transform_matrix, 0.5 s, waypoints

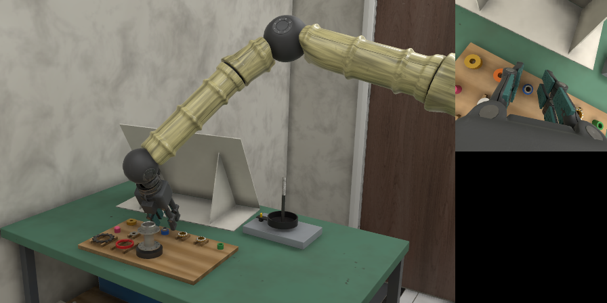R 829 -466 53, -16 -54 -82, -96 27 1, 38. Base. Camera 602 861 614, 4 -96 -27, -100 -4 0
matrix: -0.221 -0.962 -0.158 0.829 -0.793 0.272 -0.545 -0.466 0.567 0.005 -0.823 0.053; gripper: 0.038
base: 0.000 0.000 0.000

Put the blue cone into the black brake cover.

matrix: -0.221 -0.963 -0.157 0.828 -0.794 0.271 -0.545 -0.466 0.567 0.004 -0.824 0.043
